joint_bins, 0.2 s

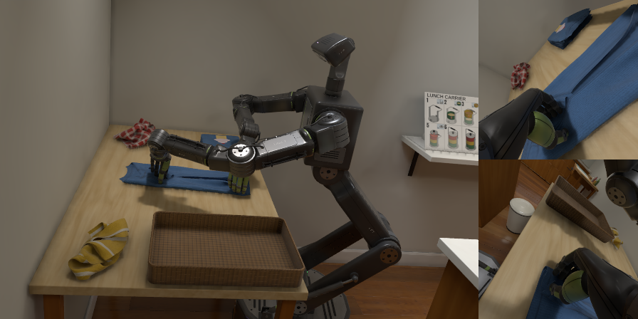R joints 74 14 -95 113 -118 56 -161, 304 110 19, 0 -5 -100, 9 99 -5, 15, tips 15 32 124, 22 62 125, 4 62 126, -12 64 122, -28 66 109. L joints 69 20 -61 46 97 -74 -75, 610 116 19, 7 -4 -100, -2 100 -4, 31, tips 15 -24 124, 20 -70 125, 4 -70 125, -13 -71 122, -28 -73 109. Torso joints 343. Base. Camera 353 1556 722, -1 -93 -38, -99 -4 13

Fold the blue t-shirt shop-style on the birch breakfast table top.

128 129 128 129 128 128 128 201 128 107 126 128 146 127 129 144 126 128 139 128 128 141 128 128 127 128 129 127 129 129 251 128 151 126 128 105 125 128 108 127 128 115 128 128 113 125 128 128 128 128
